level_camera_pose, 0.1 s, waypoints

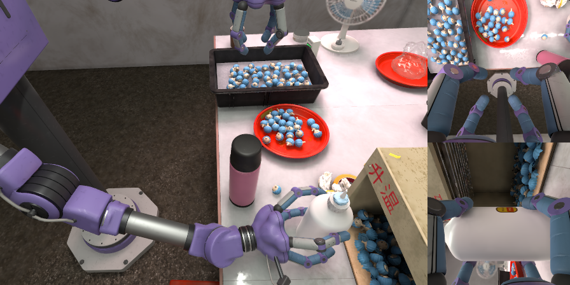R 250 628 259, 98 0 19, -13 71 69, 128, tips 0 -76 179, 73 -3 179, -3 72 179, -72 3 179. L 99 358 655, 0 100 0, 69 0 -72, 65, tips 0 42 179, 42 0 179, 0 -42 179, -42 0 179. Camera 730, -3 76 65, 100 4 0
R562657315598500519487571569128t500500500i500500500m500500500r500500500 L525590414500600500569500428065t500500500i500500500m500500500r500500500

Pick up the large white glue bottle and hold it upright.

R562657315598501519486571569113t500513499i482505498m505483498r518493498 L525590414500600500570500429065i500500501m500500501r500500501
